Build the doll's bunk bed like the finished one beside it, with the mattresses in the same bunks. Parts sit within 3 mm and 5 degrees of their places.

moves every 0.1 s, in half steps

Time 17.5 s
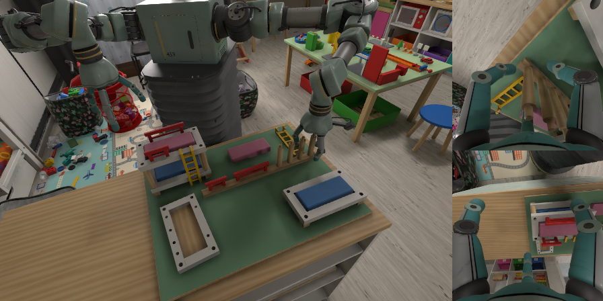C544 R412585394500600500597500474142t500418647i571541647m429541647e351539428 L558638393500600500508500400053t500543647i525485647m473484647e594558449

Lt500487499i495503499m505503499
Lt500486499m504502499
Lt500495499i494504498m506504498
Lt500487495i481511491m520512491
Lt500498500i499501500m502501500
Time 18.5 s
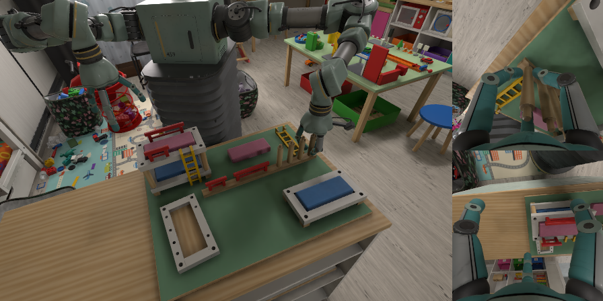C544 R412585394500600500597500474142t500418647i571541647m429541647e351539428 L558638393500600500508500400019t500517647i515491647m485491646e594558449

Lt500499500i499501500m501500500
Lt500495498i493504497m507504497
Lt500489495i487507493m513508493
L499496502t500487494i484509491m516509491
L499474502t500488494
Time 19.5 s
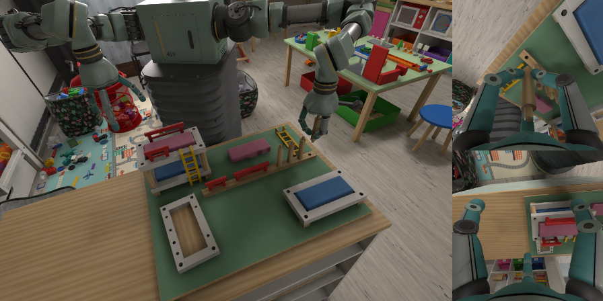C544 R412585394500600500597500474142t500418647i571541647m429541647e351539428 L558618391500600500508500400013t500515646i512493646m488493646e595554451

L474448428
L465482394
L458504374e444566370
L455510367500502500500e430556370
L454506369
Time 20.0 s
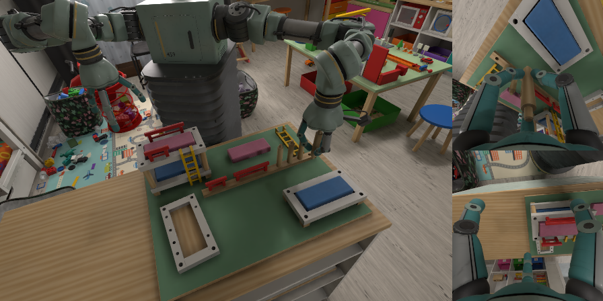C544 R412586394500600500597500474142t500418647i571541647m429541647e351539428 L550614366499600501508501400013t500515646i512493646m488493646e586566429

L454508369
L454508369
L455512370
L460526379e398490404
L466544396e402498421
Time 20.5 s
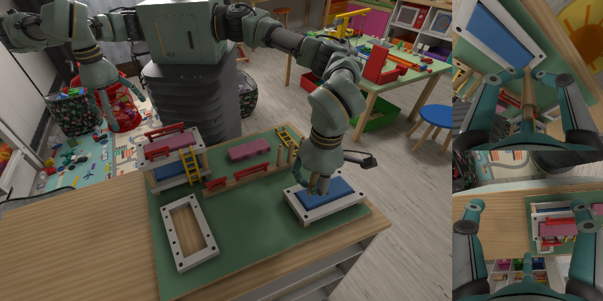C544 R412585394500600500597500474142t500418647i571541647m429541647e351539428 L540618337499600501507501400013t500515646i512493646m488493646e565570404

L479560436
L490564472
L500546496
L501522503
hold
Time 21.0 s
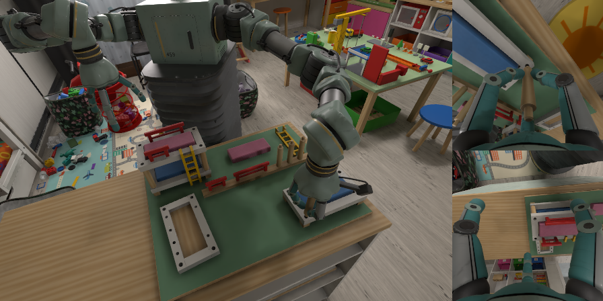C544 R412585394500600500597500474142t500418647i571541647m429541647e351539428 L538627330500600500507500400013t500515646i512493646m488493646e556574399

L498502503
hold
hold
L500502504497500501500
L500504504
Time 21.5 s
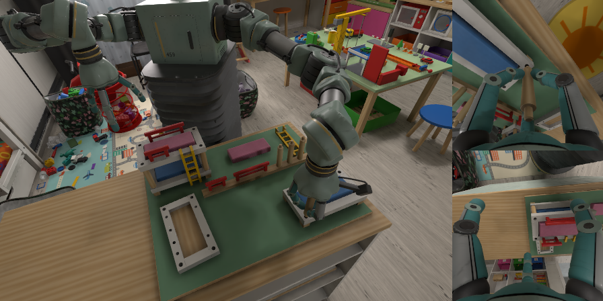C544 R412585394500600500597500474142t500418647i571541647m429541647e351539428 L538628330500600499507499400013t500515646i512493646m488493646e557574399

L500510504
L500516504
L498520503
L498520503
L498514503
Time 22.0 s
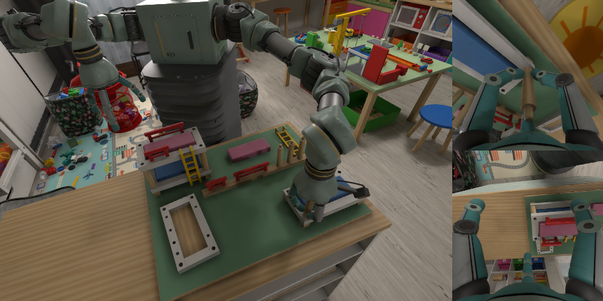C544 R412585394500600500597500474142t500418647i571541647m429541647e351539428 L538631331499600499507499400013t500515646i512493646m488493646e557576400

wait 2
L499500502
Li486509492m514509492
hold
Lt500491496i489507494m510507494
L498502503t500497498i496502498m504502498
Lt500501500i500499500m499499500
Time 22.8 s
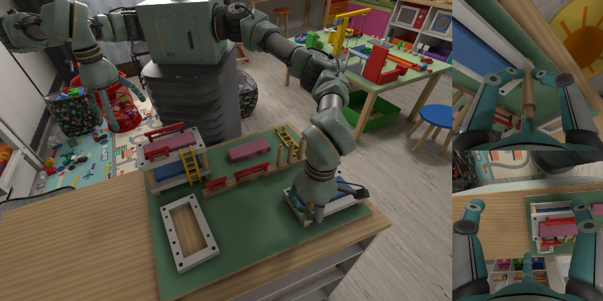C544 R412585394500600500597500474142t500418647i571541647m429541647e351539428 L538632331499600499507499400013t500515646i513493646m488493646e557577400

Lt500502500i502499500m498499500
Lt500503500i503498500m497498500
Lt500504500i503498500m497498500
Lt500507500i507496500m493496500
Lt500506500
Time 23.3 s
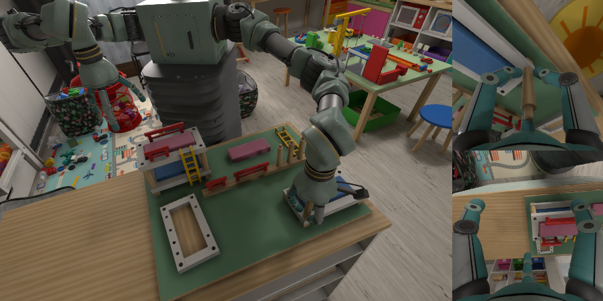C544 R412585394500600500597500474142t500418647i571541647m429541647e351539428 L538632331499600499507499400024t500521646i517490646m483490646e557577400

L498496503t500504500
L498468503i502499501m497499501
L499432502
L499390502t500501500
L500368509
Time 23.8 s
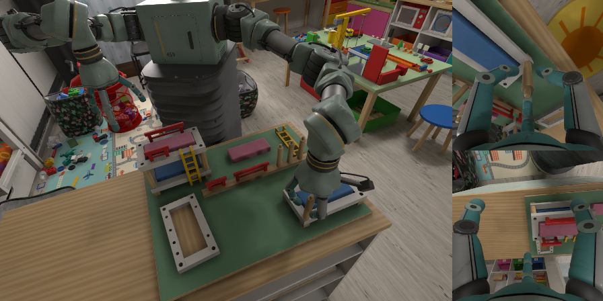C544 R412585394500600500597500474142t500418647i571541647m429541647e351539428 L538622330500600499507499400034t500525646i522487647m478487647e558571399

L505372537
L510398572
L519446611
L525486637
L527510652
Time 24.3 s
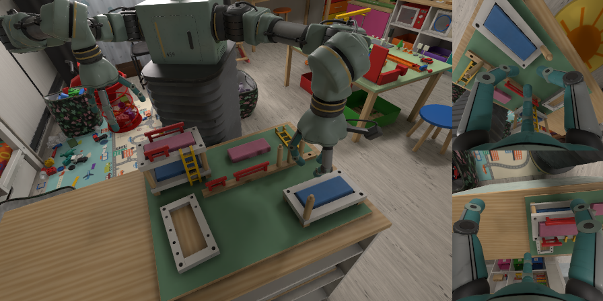C544 R412585394500600500597500474142t500418647i571541647m429541647e351539428 L541602347500600498507498400035t500526646i522487647m478487647e571562410

L526516656503500499500
L525520658
L523528652
L521556635
L517590610
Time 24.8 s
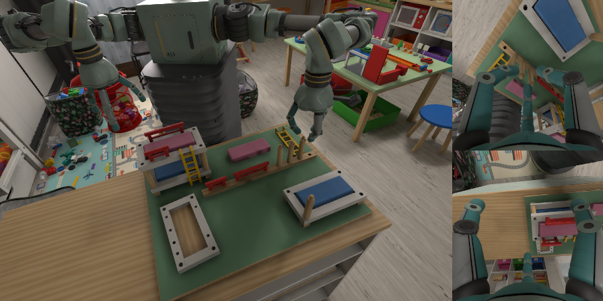C544 R412585394500600500597500474142t500418647i571541647m429541647e351539428 L547608380501600499507499400035t500526646i522487647m478487647e590561436

L511624570
L504638534502498501500
L500628512
L498602503
L498560503
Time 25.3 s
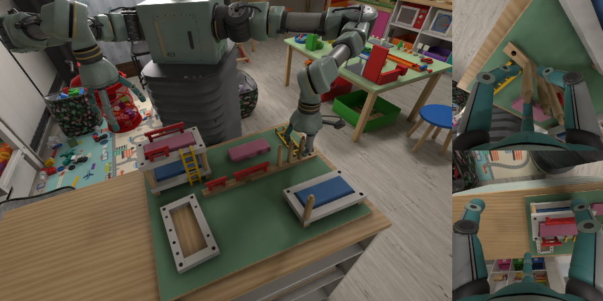C544 R412586394500600500597500474142t500418647i571541647m429541647e351539428 L549635389500600500508500400035t500526646i522487647m478487647e592562442

hold
hold
hold
hold
Lt500496500i496502500m504502500
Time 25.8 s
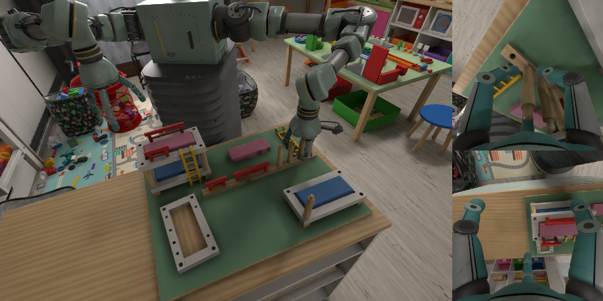C544 R412585394500600500597500474142t500418647i571541647m429541647e351539428 L549638389500600500508500400035t500525646i521488647m478487647e592563442

Lt500489500i491506500m510506500
Lt500497500i498501499m502501499
Lt500495498i492505496m508504496
Lt500496500i496502500m504502500
Lt500495498i494503498m506503498
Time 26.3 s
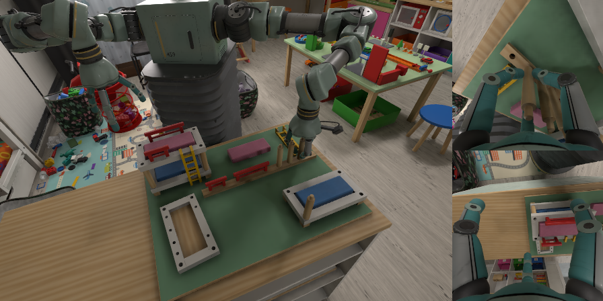C544 R412585394500600500597500474142t500418647i571541647m429541647e351539428 L549638389500600500508500400016t500516646i513492646m486492646e592563442

Lt500492497i490506495m510506495
L499502502t500489494i486509491m514509491
L499498502t500490495i486508492m513508492
L499474502i487507492
L500444500
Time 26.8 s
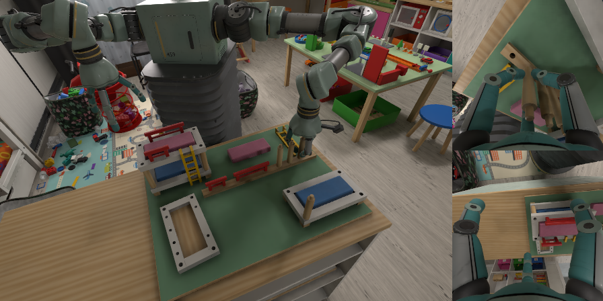C544 R412585394500600500597500474142t500418647i571541647m429541647e351539428 L549635389500600500508500400013t500515645i512493645m488493645e592563442

L506416494
L515406481
L536426447
L558454416
L575478393
